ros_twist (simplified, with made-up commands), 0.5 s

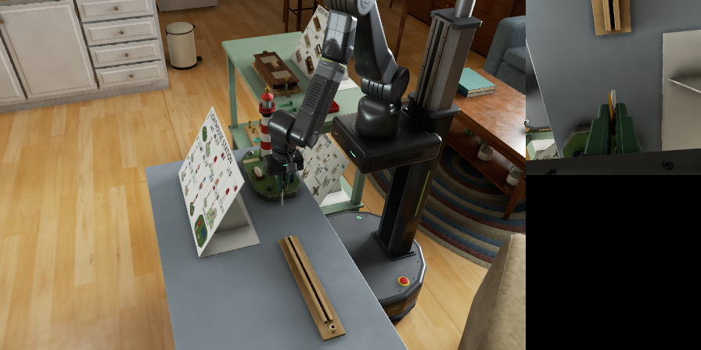R 461 150 891, 0 -1 -100, 100 -2 0, 5. Base. Camera 814 1058 1739, -24 -74 -63, -95 31 -1

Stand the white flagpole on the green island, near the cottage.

twist: {linear: {x: -0.009, y: -0.221, z: -0.015}, angular: {x: 0.02, y: -0.01, z: 0.02}}
gripper: {position: 0.000}
cmd_vel: {linear: {x: 0.000, y: 0.000}, angular: {z: 0.000}}
